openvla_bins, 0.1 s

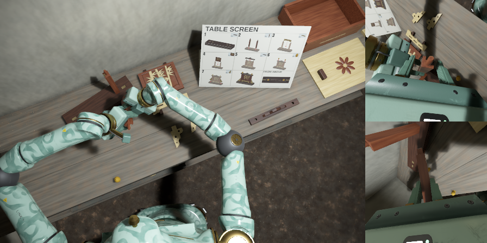R -208 -49 1059, -63 24 73, 75 42 51, 21. L -191 -2 998, 36 -8 93, -63 71 30, 54. Base. Camera 1212, 0 -26 -96

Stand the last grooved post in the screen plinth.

128 128 128 128 128 128 1 128 128 128 129 127 128 33 128 128 128
